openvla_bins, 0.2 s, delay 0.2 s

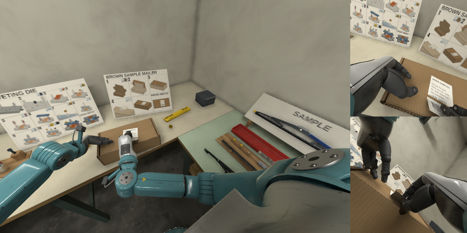R -224 113 564, -18 -2 98, -16 -99 -5, 7, tips 15 32 124, 21 52 125, 4 56 126. L -326 117 569, 59 14 79, 79 12 -61, 17, tips 15 -25 124, 15 -69 125, 7 -43 74. Base. Head -31 42. Camera 570, 0 -74 -67

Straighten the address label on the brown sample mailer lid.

128 128 128 128 128 128 0 128 130 128 128 128 128 128 128 128 128 128 128 128 128 128 64 128 128 128 128 128 128 128 128 128 128 128 128 128 128
